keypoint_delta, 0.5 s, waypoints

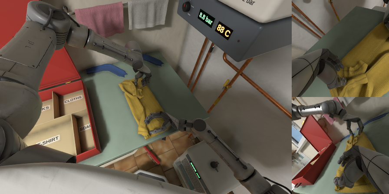R 18 640 272, -89 26 -37, -38 1 92, 44, tips 14 20 134, 25 80 135, 7 81 136, -11 81 131. L -36 637 554, -36 93 -11, -89 -38 -27, 30, tips 15 -27 134, 25 -74 135, 7 -74 135, -11 -74 132. Base. Head 14 54. Camera 687, 0 82 58, 100 0 0

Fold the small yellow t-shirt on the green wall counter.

R521474510508522503508522503t500500500i500501500m500500499r500499500 L509491504491496496517505507t499507500i500493500m500493500r500493500 B500500500
